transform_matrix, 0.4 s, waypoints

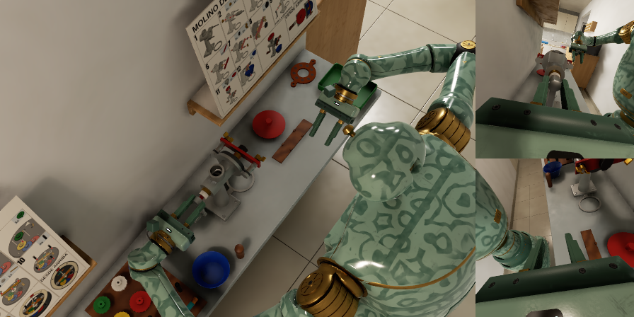R 369 -185 934, 0 79 -62, 100 0 0, 41. L 519 183 951, 0 -100 0, -100 0 -3, 24. Base. Camera -8 537 2315, 33 -34 -88, -79 -61 -7
right matrix: 0.001 1.000 -0.001 0.369 0.615 0.000 0.788 -0.185 0.788 -0.001 -0.615 0.934; gripper: 0.041
left matrix: -0.029 -1.000 -0.004 0.519 0.004 0.004 -1.000 0.183 1.000 -0.029 0.004 0.951; gripper: 0.024
base: 0.000 0.000 0.000

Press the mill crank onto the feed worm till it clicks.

left matrix: -0.029 -1.000 -0.004 0.519 0.006 0.004 -1.000 0.173 1.000 -0.029 0.006 0.951; gripper: 0.000
